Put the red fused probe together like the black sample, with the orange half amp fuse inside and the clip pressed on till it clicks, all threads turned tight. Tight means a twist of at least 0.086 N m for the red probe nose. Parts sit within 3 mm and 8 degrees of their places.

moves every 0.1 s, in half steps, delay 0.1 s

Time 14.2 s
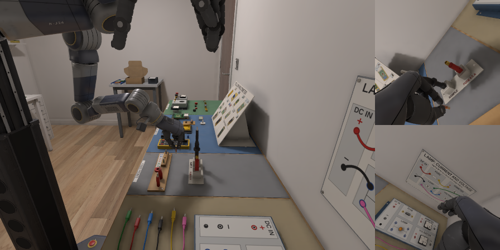C522 R492499316500600501599500487096t515488623i521606624m504606625r487607622l472604602e452480383 L490594423508596526400507505000t515462625i517446626m506456570r490460562l479461556e394567449

L564462444l500499499
L556464451l500499499
L541474464
L526484477
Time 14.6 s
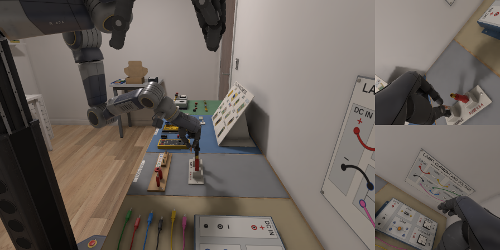C522 R492499315500600500599500487096t515488623i521606624m504606625r487607622l472604602e452479382 L504586411508596526400506505000t515462625i517446626m506456567r490459560l479459554e414567440

L510492490
R496498501 L500496498m500500499r499499499
hold
hold
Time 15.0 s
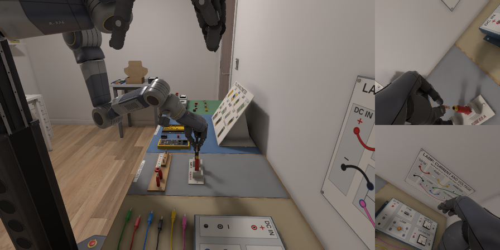C522 R491499315500600500599500487096t515488623i521606624m504606625r487607622l472604602e452480382 L508584408508596526400506506000t515462625i517446626m506456567r490459560l479459554e418566438

hold
hold
hold
R496498499 L498500502
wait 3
L500506500
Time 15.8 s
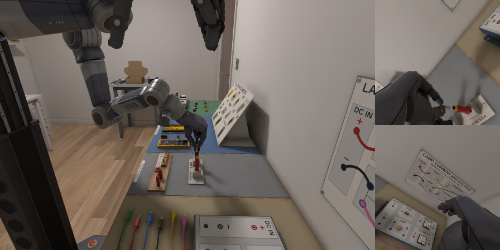C522 R491499315500600500599500487096t515488623i521606624m504606625r487607622l472604602e452479382 L508584409508596525400507506000t515462625i517446626m506456566r490458559l478459554e418566438

L502514500
L502518500
L500516500
L498510502
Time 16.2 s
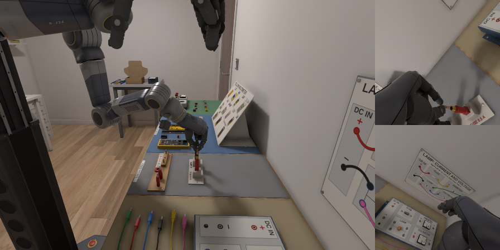C522 R491499315500600500599500487096t515488623i521606624m504606625r487607622l472604602e452479382 L509587408508596526400506506000t515462625i517446626m506456566r490458559l478459554e418566438

L498506500
L498506500
L498506500
hold
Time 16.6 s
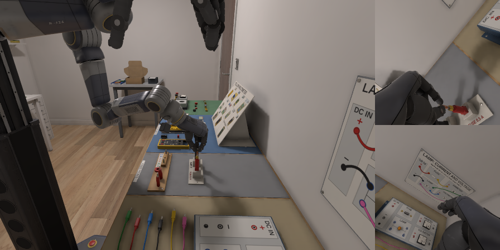C522 R491499315500600500599500487096t515488623i521606624m504606625r487607622l472604602e452479382 L509589408508596525400507506000t515462625i517446626m506456566r490458559l478459554e417567439

hold
hold
L498506500
L498512500
L498516500
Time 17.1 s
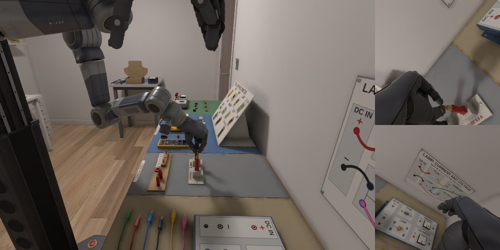C522 R491499315500600500599500487096t515488623i521606624m504606625r487607622l472604602e452479382 L509591408508596526400507506000t515462625i517446626m506456566r490458559l478459554e416567439

L498514502
L496512501t502494498i500506498
L498508500
hold
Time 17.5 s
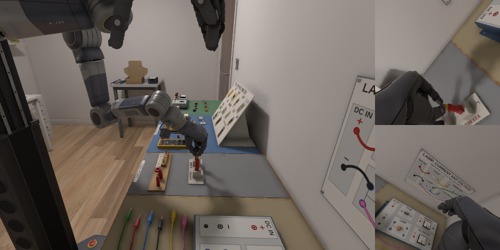C522 R491499315500600500599500487096t515488623i521606624m504606625r487607622l472604602e452479382 L509594409508596526400507505000t515462624i516446626m506456566r490458559l478459554e415567439

hold
hold
Lt502496499i501503499m500500501
L498500502t501507502i499489502m500504509
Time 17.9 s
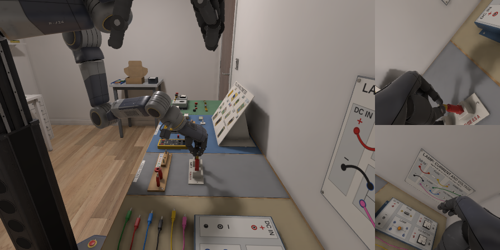C522 R491499315500600500599500487096t515488623i521606624m504606625r487607622l472604602e452479382 L509594408508596526400507506000t515462624i516446626m506456566r490458559l478459554e415567439

Lt500523503i501473503m499491538r500500502l501501501
Lt499541501i505457500m498463554l501501502
Lt500539498m500438544r501503504l500501504
Lt500528496i506480497m501448520r500502504l500501504
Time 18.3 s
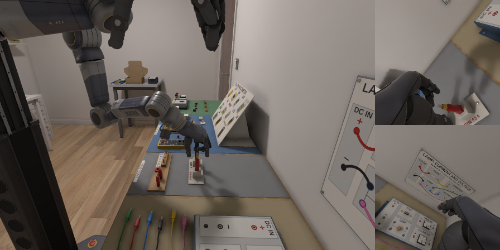C522 R491499315500600500599500487096t515488623i521606624m504606625r487607622l472604602e452479382 L509594409508596525400507506055t515493627i519410628m505436616r490459561l479460555e415567439

Li504489497m501472503l500501503
Li502493498m501490499r500500502
hold
Lr500499501
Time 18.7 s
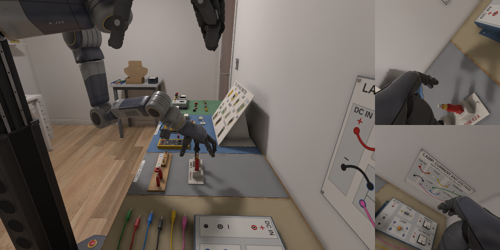C522 R491499315500600500599500487096t515488623i521606624m504606625r487607622l472604602e452479382 L509594409508596525400507506096t515511623i524395625m506395626r490461565l478461559e415567439

hold
Lt500496501i500502501m500502500
L498488500t500485501i500510501m500510500
L496474499498500500500t500484501i500511501m500512500
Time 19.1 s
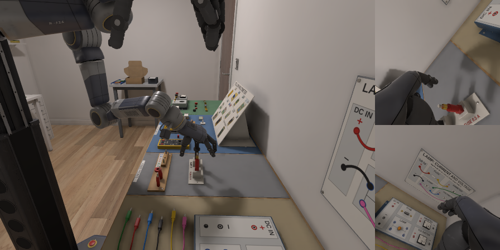C522 R491499315500600500599500487096t515488623i521606624m504606625r487607622l472604602e452479382 L509594409508596526400507506096t515510623i524396625m506395625r490460566l479461559e415567439

L483456504494500501500t500487500i500512500m500512500
L461444512489500504500t500487500i500511500m500512500
L437468517489500506500t499487500i500511500m500512500
L420508519489500504500t500492500i500511500m500512500
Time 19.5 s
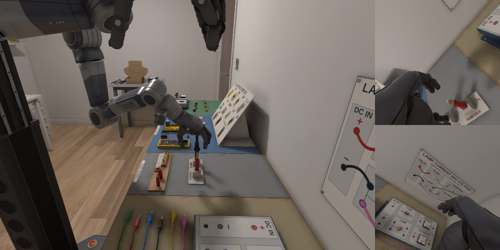C522 R491499315500600500599500487096t515488623i521606624m504606625r487607622l472604602e452479382 L503584410507598520400506505063t515490624i523413626m506412625r490460566l479461559e414567440

L413534522487500503500t500496500i500505500m500505500
L413542522487500505500t500498500i500505500m500505500
L414544520487500505500i500501500m500501500
L416544520487500505500t500501500i500501500
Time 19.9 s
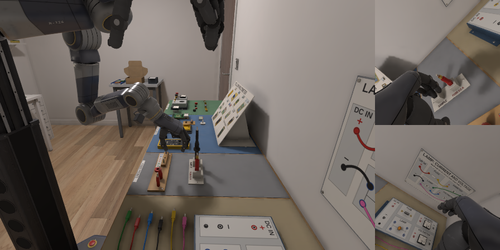C522 R491499315500600500599500487096t515488623i521606624m504606625r487607622l472604602e452479382 L485592414503599510400503505048t515484624i523421626m506421625r490460566l479461559e396567449

L426544518487500503500t500499500i500502500m500501500
L442544514489500504500t500501500i500501500m500501500
L463538508493500503500t500497500i500502500m500502500e464482525
L483532504495500503500t500499500i500501500
